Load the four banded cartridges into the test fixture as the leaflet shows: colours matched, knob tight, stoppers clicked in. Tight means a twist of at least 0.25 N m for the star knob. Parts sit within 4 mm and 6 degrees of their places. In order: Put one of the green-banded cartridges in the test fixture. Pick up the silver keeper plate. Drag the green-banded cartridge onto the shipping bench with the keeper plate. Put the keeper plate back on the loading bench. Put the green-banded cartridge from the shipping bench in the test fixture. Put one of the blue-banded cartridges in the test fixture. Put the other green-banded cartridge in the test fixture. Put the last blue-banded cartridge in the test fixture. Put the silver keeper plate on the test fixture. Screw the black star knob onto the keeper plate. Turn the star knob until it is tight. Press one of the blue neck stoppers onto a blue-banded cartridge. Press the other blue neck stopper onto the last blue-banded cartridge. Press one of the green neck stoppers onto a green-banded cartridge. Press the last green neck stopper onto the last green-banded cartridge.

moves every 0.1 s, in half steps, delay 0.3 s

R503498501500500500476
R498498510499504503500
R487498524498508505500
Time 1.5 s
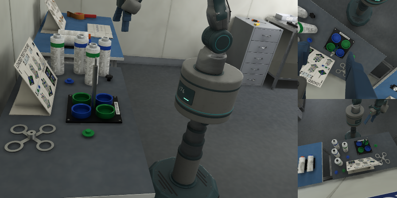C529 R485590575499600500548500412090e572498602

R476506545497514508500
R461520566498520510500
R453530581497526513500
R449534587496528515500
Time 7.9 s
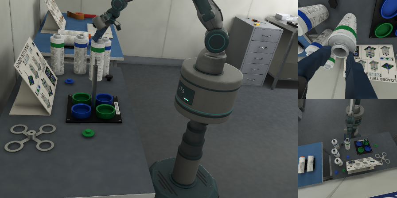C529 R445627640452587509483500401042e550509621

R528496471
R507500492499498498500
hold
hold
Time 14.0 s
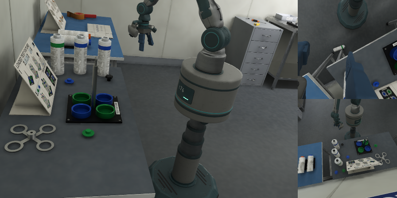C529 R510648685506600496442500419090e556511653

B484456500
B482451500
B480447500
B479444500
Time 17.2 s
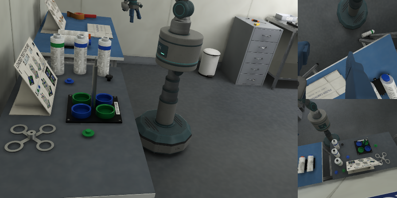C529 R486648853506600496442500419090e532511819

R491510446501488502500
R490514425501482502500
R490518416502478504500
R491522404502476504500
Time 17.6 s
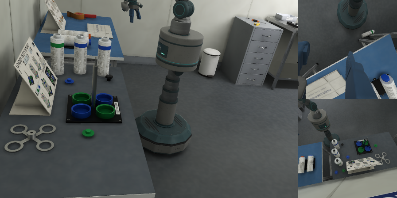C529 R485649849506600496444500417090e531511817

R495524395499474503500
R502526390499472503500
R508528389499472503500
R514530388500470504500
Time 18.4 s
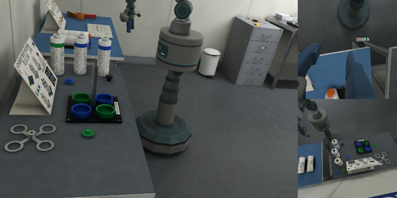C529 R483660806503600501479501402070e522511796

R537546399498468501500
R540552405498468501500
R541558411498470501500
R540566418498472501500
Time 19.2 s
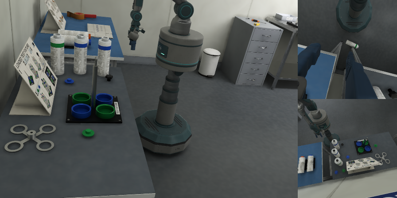C529 R497683765502600501524500403070e506527765

R525600456499476498500
R521604465497478499500
R515608475498478501500
R510612484498480501500
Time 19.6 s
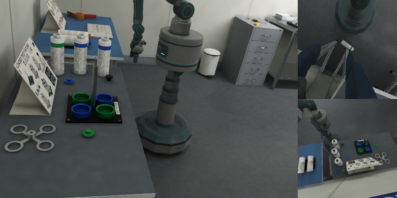C529 R503703752503600502543501410070e497547748

R507614492498484501500
R504612498498484501500
R504612503498482501500
R501612506498478501500
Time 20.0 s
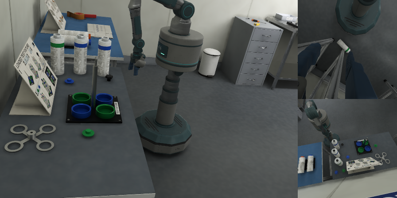C529 R506727747503600502556500417070e491573739

R502612508496476502500
R501608511496470502500
R497604513497466504500
R490594512496464506500
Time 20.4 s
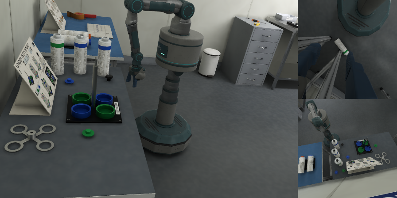C529 R506752747503600502568499426070e489598739

R487582509496462506500
R481568507495462504500
R477562503495462504500
R469560495494462505500
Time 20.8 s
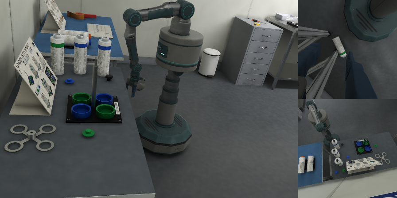C529 R505775750501600500584500446070e490619743

R463560487491464504500
R455556482488466503500
R448550481488470503500
R444540485492474506500
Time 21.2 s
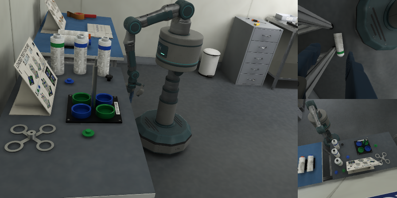C529 R499789750498600496596500472070e492632749

R444532494495478507500
R443524501499484507500
R441516507502488508500
R447510510504490507500
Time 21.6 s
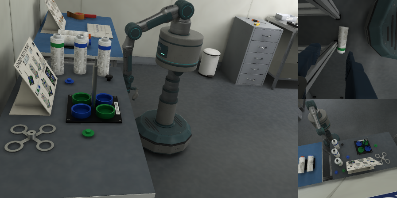C529 R487799746497599489600502494070e494642756

R459506507504494507500
R478502504
hold
hold
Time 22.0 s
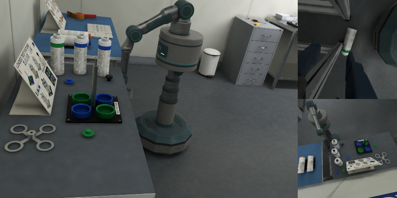C529 R476803748494599490600507503070e496646759

hold
R502496499500498500500
R503498501
R503502501
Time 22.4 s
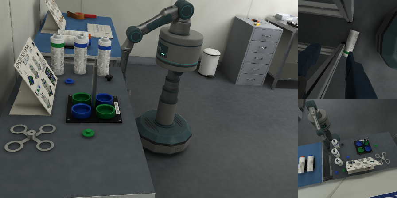C529 R474803748492599490600508503070e496646759

R503508501e500512500
R503518501e497522499
R503528501e497530499
R502534499e500538500
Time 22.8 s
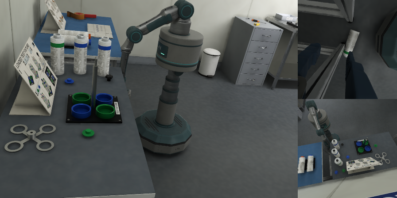C529 R474804748492599490600508504070e496648760

R503540501e503546501
R503548501e508554503
R503548501e507552501
R504542500e502546499
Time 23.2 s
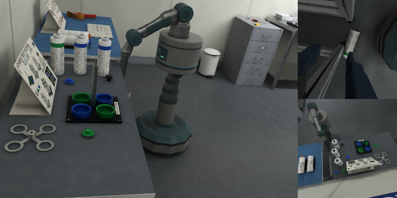C529 R474811748493599490600508504070e496656760

R502540499e500544500
R503540501e500544500
R503540501e500544500
R503540501e500544500
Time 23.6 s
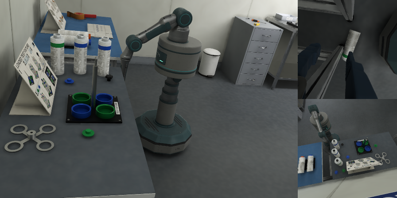C529 R474822748493599490600508504070e497666760

R503542501e500546500
R503542501e500546500
R501542502e500546500
R502542499e500546500
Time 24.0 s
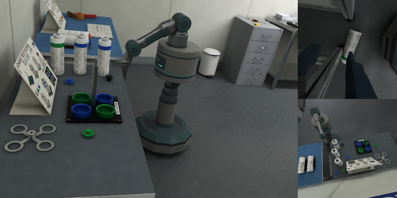C529 R474832748493599490600508504070e497676760

R503542501e502546499
R503538501e500542500
R503538501e500542500
R502540499e500542500
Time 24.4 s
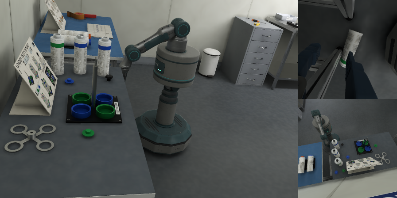C529 R474842748493599490600508504070e497686760

R503540501e500544500
R503538501e500540500
R503538501e500542500
R502540499e500542500
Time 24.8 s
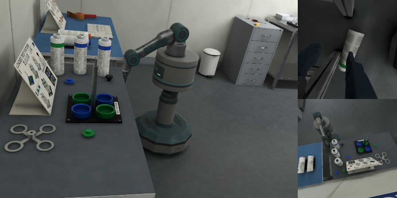C529 R474851748493599490600508504070e497695760

R502540499e500544500
R503538501e500542500
R503536501e500540500
R501534502e498538501
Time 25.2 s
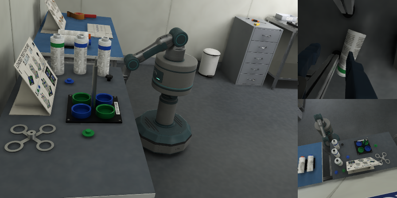C529 R474860748493599490600508504070e497704760

R501530502e495532498
R503522501e493524499
R504512500e496516497
R502502499
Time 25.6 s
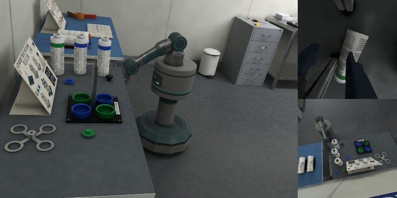C529 R474868748493599490600508504070e496712760

hold
hold
hold
hold
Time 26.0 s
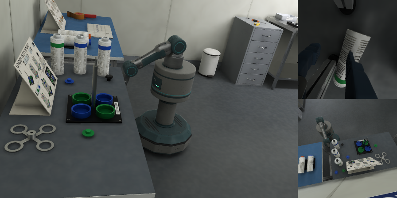C529 R474871748493599490600508504070e496714760

R496502500498500501510
R487504502
R485506501499502498500
R485508501501502497510
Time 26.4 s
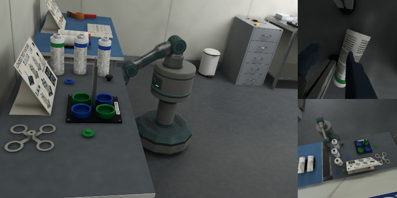C529 R473872748492599490600508504070e496715760

R490508503
R499506503
R512504501
R522498500503500496500
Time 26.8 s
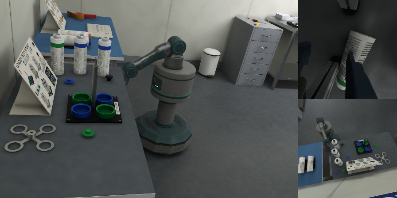C529 R470874749492599490600508503088e497717761

R528494502505500496500
R530494501504500494500
R532496502502500495500
R532496502502500495500
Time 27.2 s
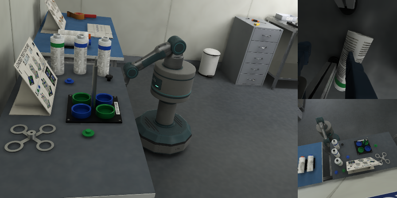C529 R474874749495599491600505503088e497718760

R532496502503500496500
R532496502503500496500
R535498503502500495500
R532496502502500495500
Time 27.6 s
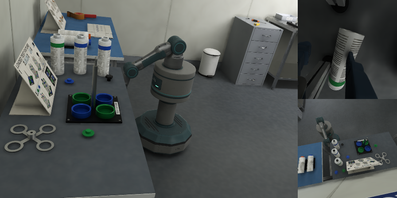C529 R480874749499600493600502503088e497717758

R532496502504500494500
R530498503505500496500
R530500503505500496500
R532500502502500495500
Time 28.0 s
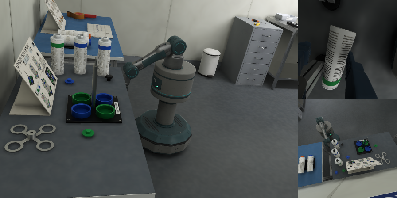C529 R486874749502600495600498503088e497716757

R532502502502500495500
R530502503504500494500
R530502503504500494500
R528502502504500494500
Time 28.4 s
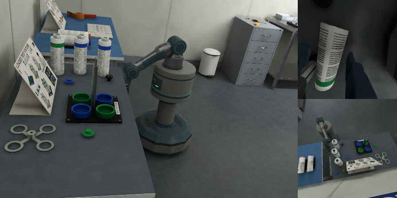C529 R492875749506600497600494503088e498717755

R530504501
R530504501503500496500
R531502496503500496500
R539500490
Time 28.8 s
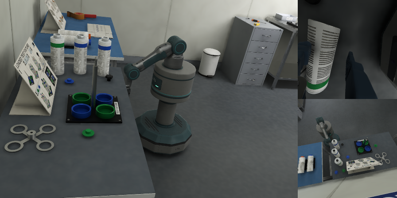C529 R498876750510600499600490503088e500718753

R547500477
R549500467
R549498460
R549496458
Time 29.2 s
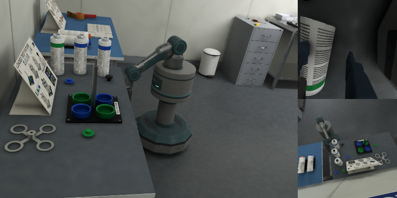C529 R503877747509600501600491501090e502718748

R544494467
R539494483
R531494496
hold
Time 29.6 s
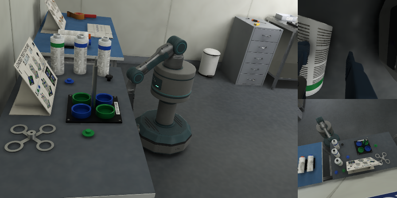C529 R508877737507600501600493501090e508719739

R529492508
hold
R531496509
R536492509
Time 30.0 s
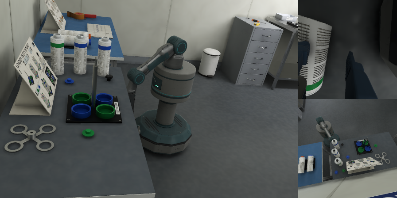C529 R508878735506600501600494500090e509719738

R545482509
R547478510
R537482511496494493500
R524488513e496490500
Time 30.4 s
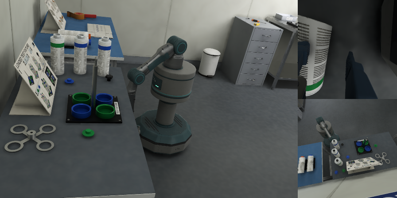C529 R509877735507600501600493500089e509719737

R513492509496498502500e491494495
R509494509500500504500
R514490511499500503500
R516492514499500503500
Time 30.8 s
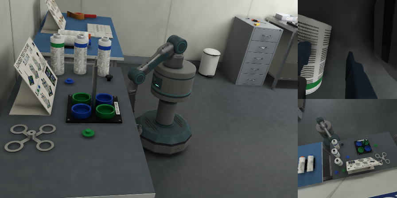C529 R512877735508600500600492502090e509718737

hold
R505492506501498502500
hold
R503496501
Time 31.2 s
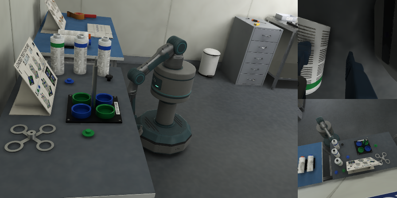C529 R513877736506600500600494501088e509718736

hold
hold
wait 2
R499496503
R497494504
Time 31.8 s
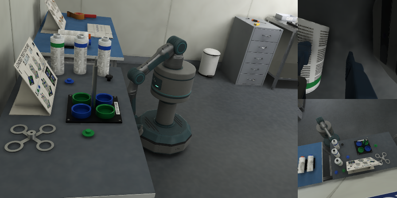C529 R513877737505600500600495502088e509717736

hold
hold
hold
R490498498499500503496
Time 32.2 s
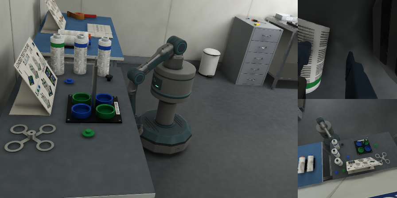C529 R513876737505600500600495502088e508717736

R480500496
R473500495500500504500
R469500495500500504500
R466500494501500506500
R466502494501500506500
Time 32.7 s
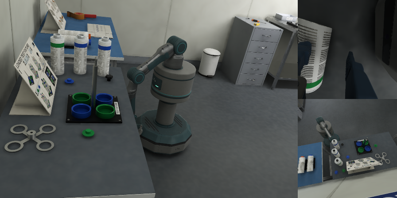C529 R510876736504600500600496502084e508717737

R468502493499500507500
R466500494499500507492
R467500496
R467502496501500506484
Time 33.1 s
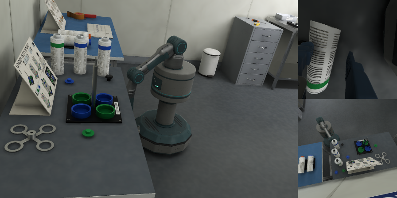C529 R503877735500600500600500502084e508718738

R470502497501500506500
R475502499501500506500
R486500498
hold
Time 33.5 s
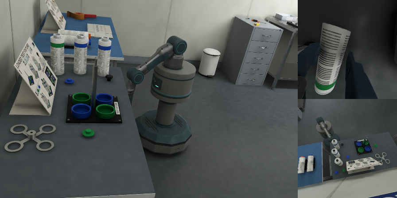C529 R495878734496600499600504502068e507719741

hold
R501496502500500500469
hold
hold
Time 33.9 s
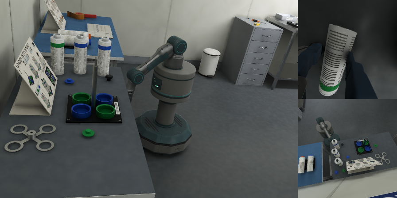C529 R493878734494600499600506502068e507720741

hold
hold
R511506504
R511506504
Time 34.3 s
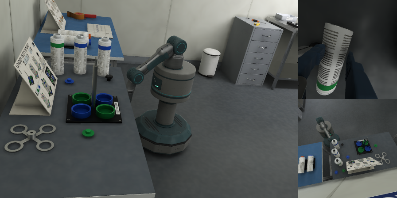C529 R491877734491600499600509501042e507719740

R515506508501498493500
R522504514502498490500
R528504522504498489500
R534504528503500487500
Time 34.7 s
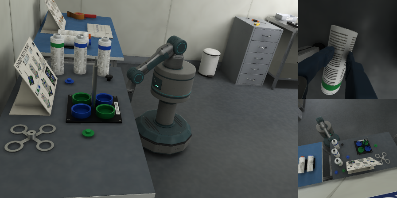C529 R491877734491600499600509501037e507719740

R540504532505502487500
R544504536504502485500
R551504540504502485500
R555502544503502483500
